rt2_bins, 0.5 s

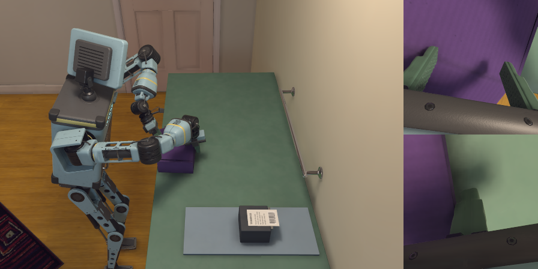R 559 -21 57, 18 12 -98, 98 5 19, 0. L 370 -4 115, 50 -27 -83, 8 -93 35, 80. Base. Camera 570 -1557 1435, 0 77 -64, 100 -1 -1

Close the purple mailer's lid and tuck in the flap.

0 140 112 127 130 85 103 255 128 128 128 128 128 128 69 128 128 128
